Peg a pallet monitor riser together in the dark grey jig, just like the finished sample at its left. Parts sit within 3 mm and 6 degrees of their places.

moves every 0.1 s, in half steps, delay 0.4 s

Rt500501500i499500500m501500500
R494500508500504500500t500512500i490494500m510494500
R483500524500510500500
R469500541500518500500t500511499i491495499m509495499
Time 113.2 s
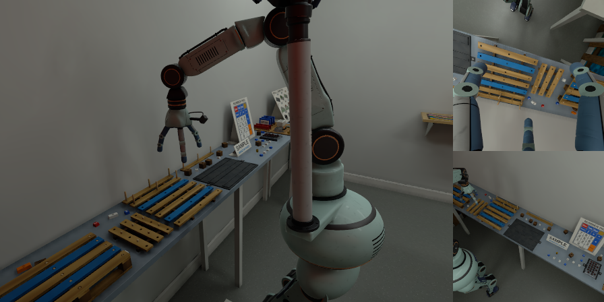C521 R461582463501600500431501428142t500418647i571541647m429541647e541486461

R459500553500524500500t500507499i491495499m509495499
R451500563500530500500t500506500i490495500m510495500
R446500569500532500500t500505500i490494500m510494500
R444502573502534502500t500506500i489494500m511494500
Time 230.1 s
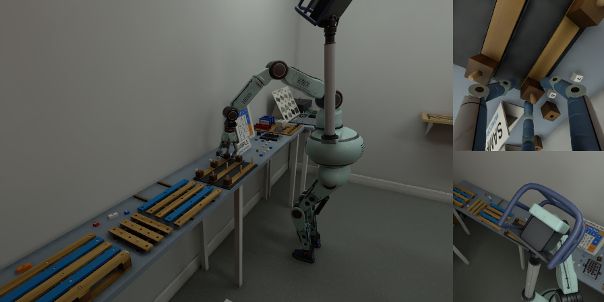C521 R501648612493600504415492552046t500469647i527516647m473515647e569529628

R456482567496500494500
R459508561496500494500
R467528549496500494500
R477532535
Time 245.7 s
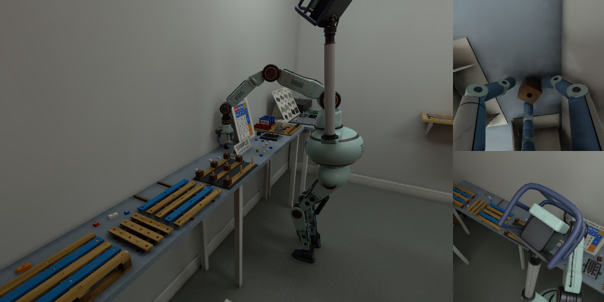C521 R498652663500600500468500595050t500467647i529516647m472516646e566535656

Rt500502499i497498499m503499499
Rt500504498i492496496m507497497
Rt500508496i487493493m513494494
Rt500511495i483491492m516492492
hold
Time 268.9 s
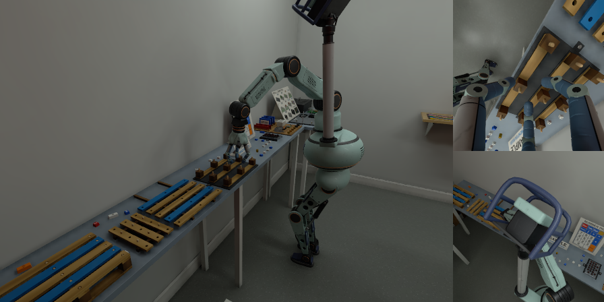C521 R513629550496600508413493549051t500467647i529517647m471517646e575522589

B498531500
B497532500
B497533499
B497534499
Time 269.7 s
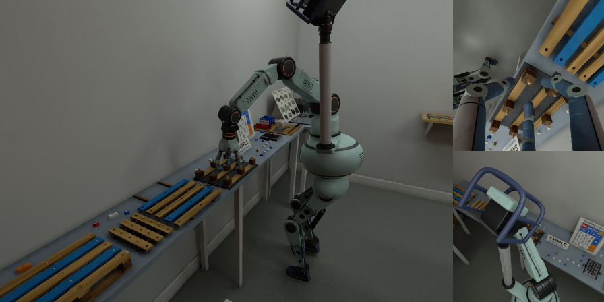C521 R501629528496600508413493550051t500467647i529517647m471517646e563522567

B497538500
B497539500
B497539499
B497540499
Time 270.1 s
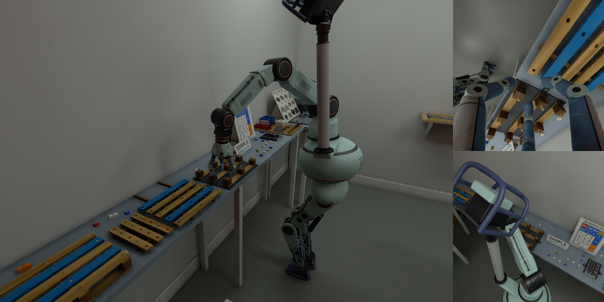C521 R493629512496600508414493550051t500467647i529517647m471517646e556522552

B497540500
B497540500
B497540499
B497540499
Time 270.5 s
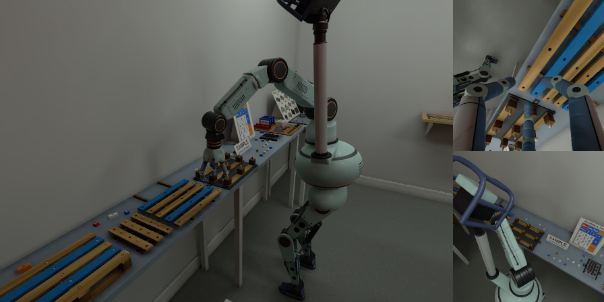C521 R485629497496600508414493550051t500467647i529517647m471517646e548522537

B497540500
B497539500
B497539499
B497538499
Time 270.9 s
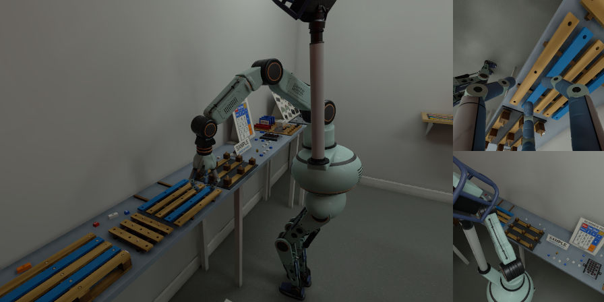C521 R477629482496600508414493550051t500467647i529517647m471517646e540522521

B497538499
B497537500
B497536500
B497534500
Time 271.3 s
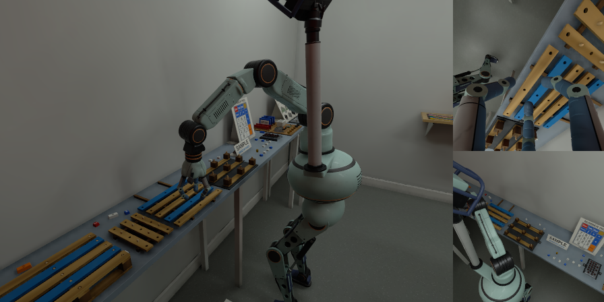C521 R469629466496600508414493550051t500467647i529517647m471517646e532522506

B497533499
B498533499
B498532499
B498530500
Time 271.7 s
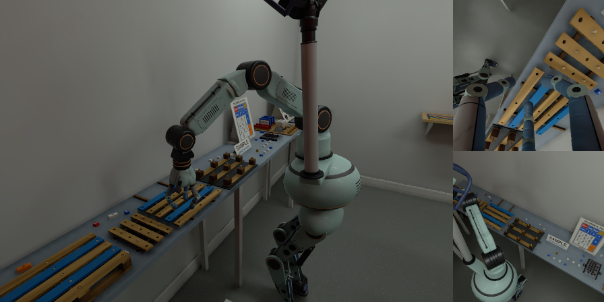C521 R462629453496600508414493550051t500467647i529517647m471517646e524522491

B497529500
B497527500
B498525500
B499523500
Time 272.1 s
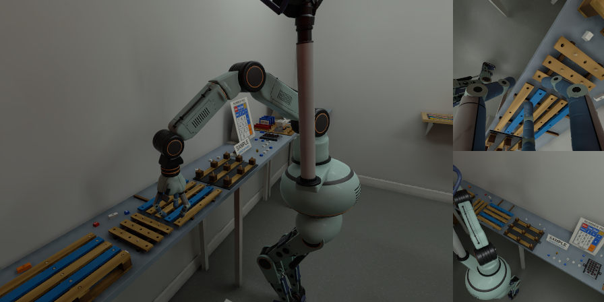C521 R454629439496600508414493550051t500467647i529517647m471517646e517522479

B499522499
B498521499
B498519500
B498516500
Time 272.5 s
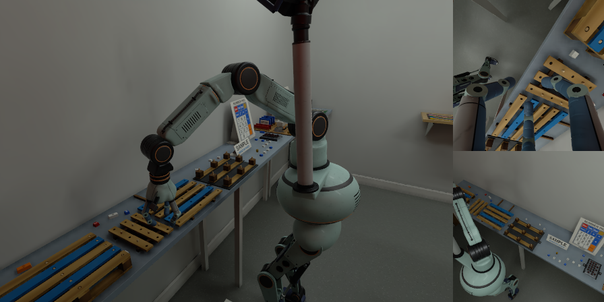C521 R449629428496600508414493550051t500467647i529517647m471517646e512522468

B499515500
B499513500
B499511500
B499508500
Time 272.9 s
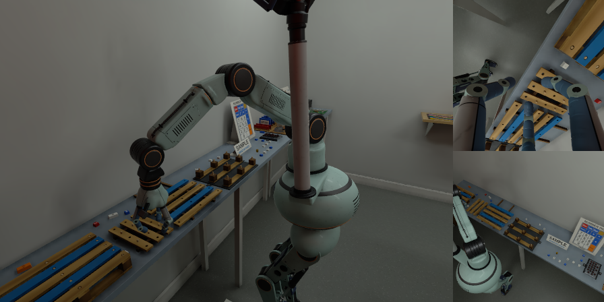C521 R444629421497600508414493551051t500467647i529517647m471517646e507522460

B500506500
B500504500
B500502500
hold
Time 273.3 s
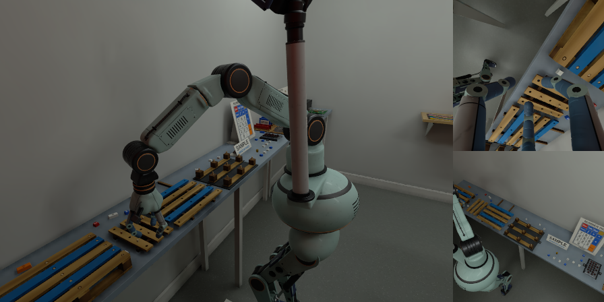C521 R441629415497600508414493551051t500467647i529517647m471517646e505522455

hold
hold
hold
R496500504500508500500
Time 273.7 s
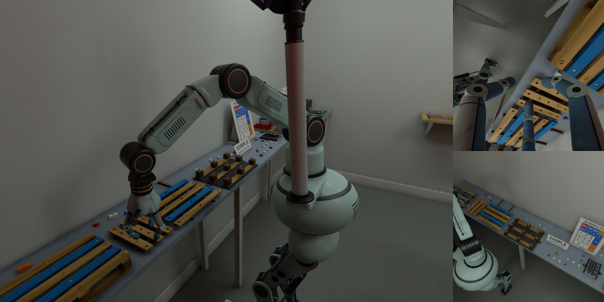C521 R440629413497600508414493551051t500467647i529517647m471517646e504522453

R490500510498516500500
R484500516498522502500
R480500522498528502500
R477500523496534502500
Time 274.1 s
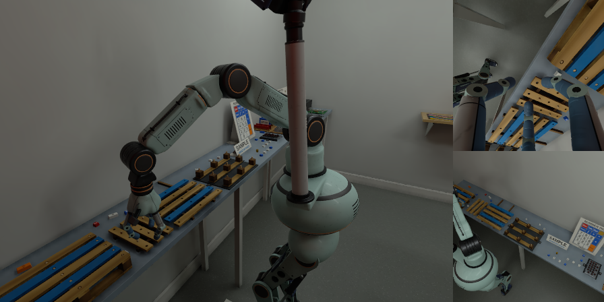C521 R440629414496600508414493551051t500467647i529517647m471517646e504522453

R477500523496536502500
R477500523498534500500
R477500523498534500500
R478500522498536502500
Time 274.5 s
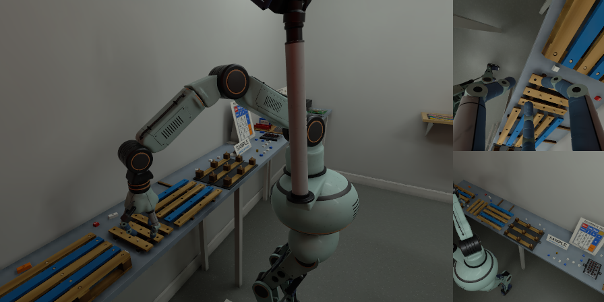C521 R437629417497600507424493564051t500467647i529517647m471517646e502523455

R477500523498536502500
R477502523496534502500
R478504522496536502500
R478508522498536500500
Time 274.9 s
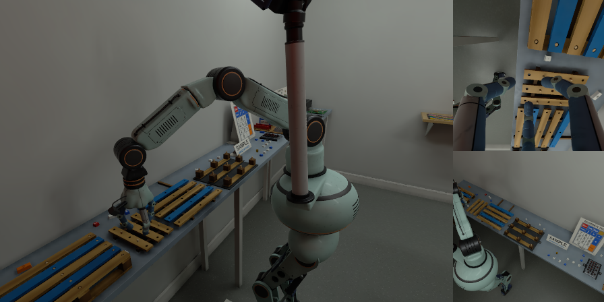C521 R432629422498600506443494582051t500467647i529517647m471517646e500525458

R480512520498534500500
R482514518498536500500
R484516516498536502500
R486520516498534502500
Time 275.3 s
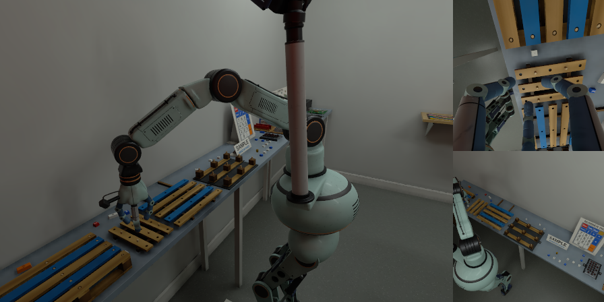C521 R428629426498600504465495594051t500467647i529517647m471517646e497527461

R486522516498534500500
R484522516498534500500
R486524516498536500500
R486524514498536500500
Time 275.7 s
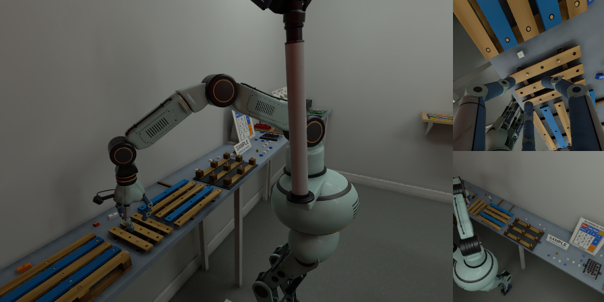C521 R423632431499600503495497600051t500467647i529517647m471517646e494531462

R488526514498534500500
R490524512498532500500
R490520510498528500500
R492516508498522500500
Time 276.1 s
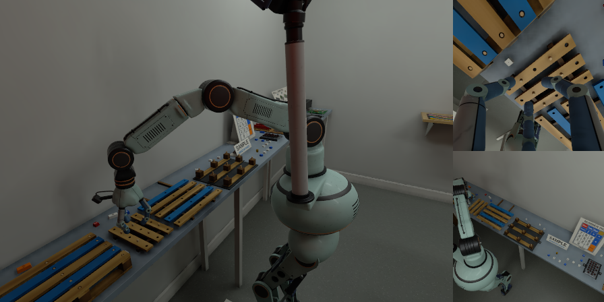C521 R420637434500600502522498597051t500467647i529517647m471517646e492535464

R494512506498514500500
hold
R498502500500502500500
hold
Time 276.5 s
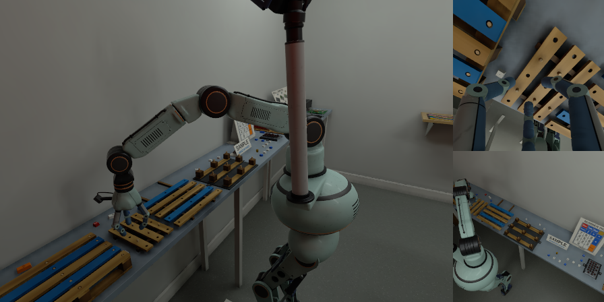C521 R417642437500600501546499589051t500467647i529517647m471517646e489540465

hold
R498518502
R496536502
R496542500
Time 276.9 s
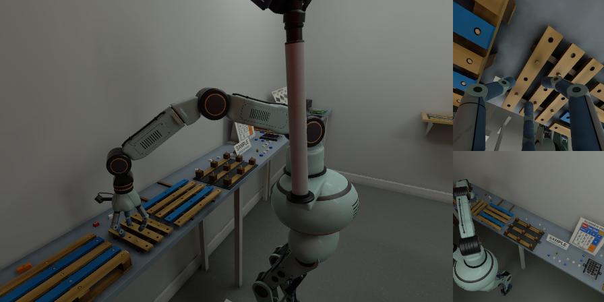C521 R416644437500600500551500586051t500467647i529517647m471517646e489541466

R496534500500500502500
R498518500
hold
hold
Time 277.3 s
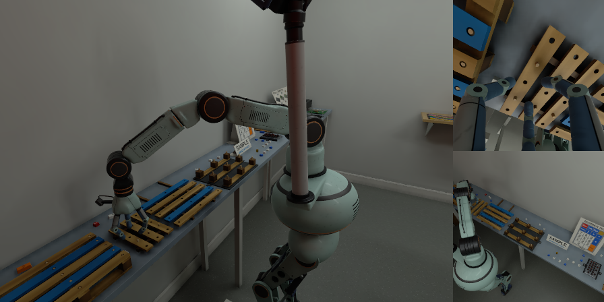C521 R416648438501600500552500586051t500467647i529517647m471517646e488544465

Rt500505500i495497500m504497500
hold
Rt500505500
Rt500505500i495497500m504498500
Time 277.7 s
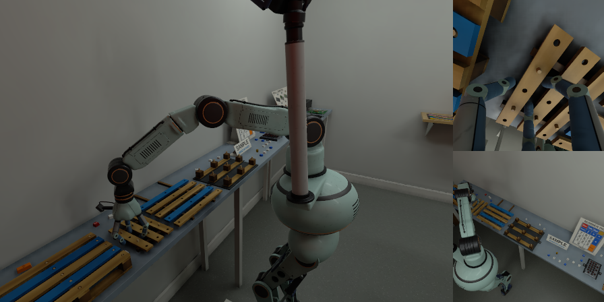C521 R416653438500600500552500586051t500467647i529517647m471517646e487547465

Rt500500499i499500500m504497500
Rm504497500
Rt500505499i496496498m503497499
Rt500510497i491494496m505496497
Rt500512497i488492495m508494496
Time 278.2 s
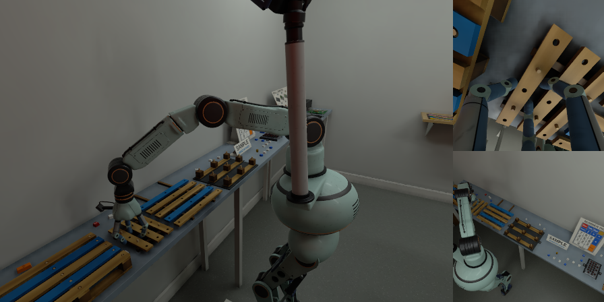C521 R416653437500600500552500586042t500471647i524514647m475515647e487547465

Ri491493496
Rt500511496i496493498m505493497
Rt500510497i496494498m505495498
Rm504495498
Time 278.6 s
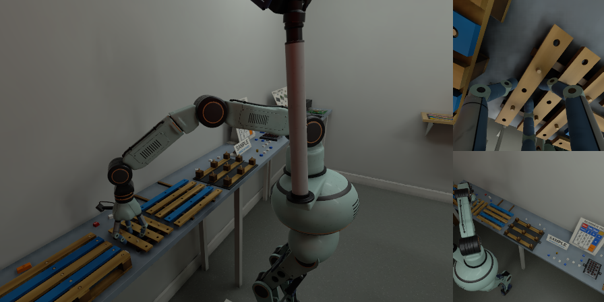C521 R416653437500600500552500586039t500471647i523514647m478513647e487547465

R502496500
R502478502
R504458506
R514438522
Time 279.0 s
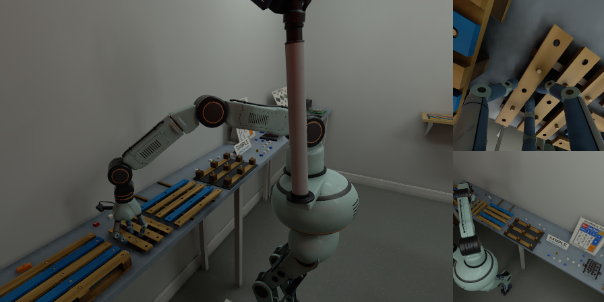C521 R416653437500600500552500586031t500472647i516513645m483513645e487547465

R527432543
R541448565
R552470581
R556486589i496493497m502494498
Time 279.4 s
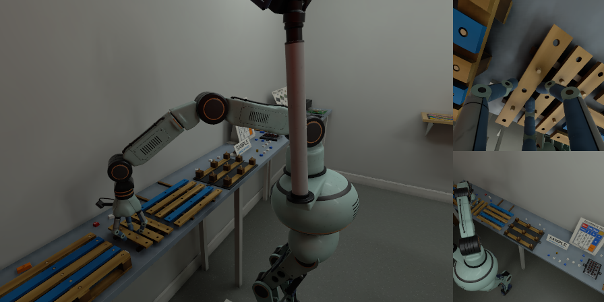C521 R416649438500600500551500586031t500472647i516513645m483513645e488543466

R556496591500500500500
R556500591
R558500591
R558500589
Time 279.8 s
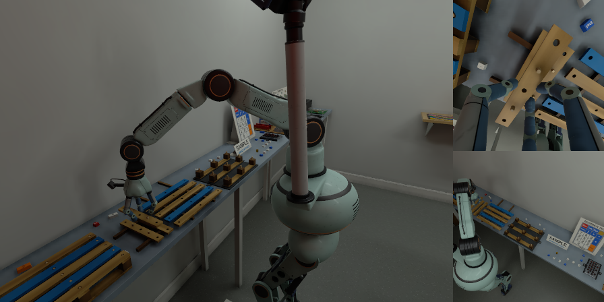C521 R424637451499600500551501586031t500472647i516513645m483513645e494525474

R558500589500500500500
R556500591
R556500591
R558500593
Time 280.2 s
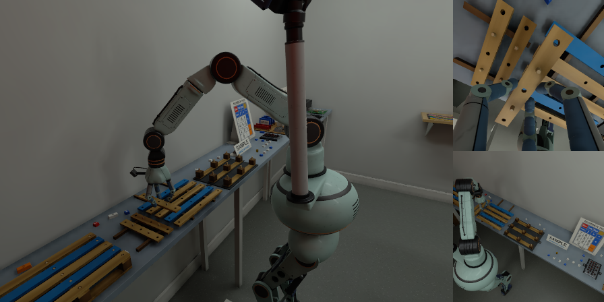C521 R437636472499600499551502586031t500472647i515513644m483513644e500514485

R556500591500498500500t500511496i497493498
R556500589
R558500591
R558500591
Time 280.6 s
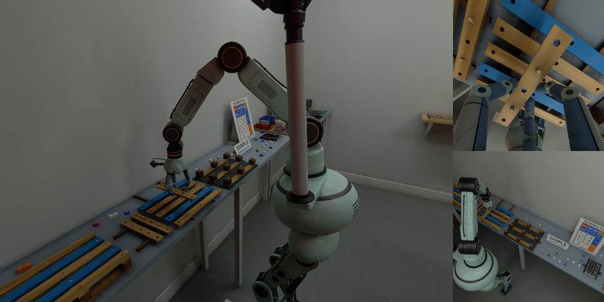C521 R450636492498600498551502586031t500472647i515513644m483513644e507506496

R558500591
R558500591500500500500
R558500591
R552500585
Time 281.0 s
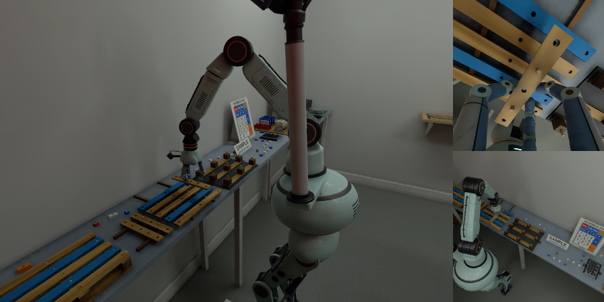C521 R463636512498600498551503586031t500472647i515513644m483513644e514502506

R546500573i498492498
R537500555
R523500537
R512500518
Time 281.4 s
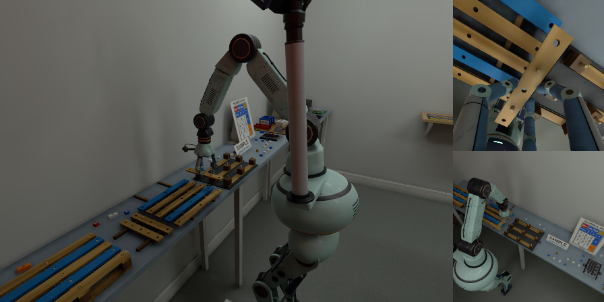C521 R475636532497600497551504586031t500472647i515513644m483513644e520500516

R504500506
hold
Rm501494499
R498502500
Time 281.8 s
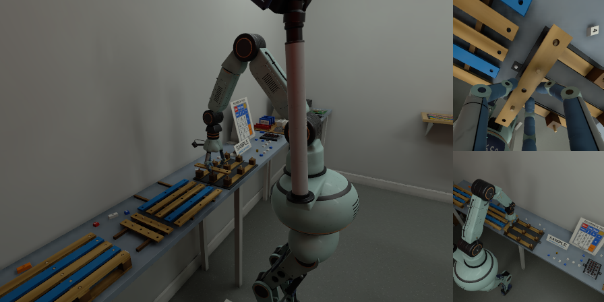C521 R483636544497600497551504586031t500472647i516513644m483513644e524499522

R498510500
R498518500498502500500
R498520500
R498518502
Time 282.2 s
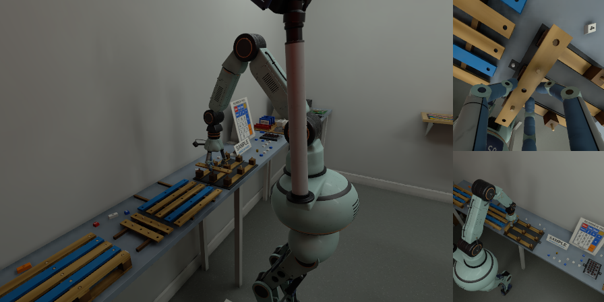C521 R484636545498600497551504586031t500472647i516513644m483513644e524499522

R500516500
R500516500
R500518500
R500518500
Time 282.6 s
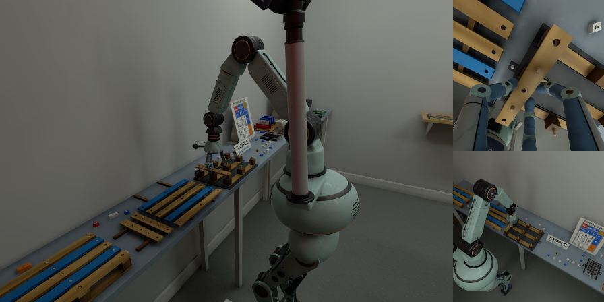C521 R483639545498600496551504586031t500472647i516513644m482513645e522501524

R500510500
hold
hold
Rt500508497i498495498m501496499
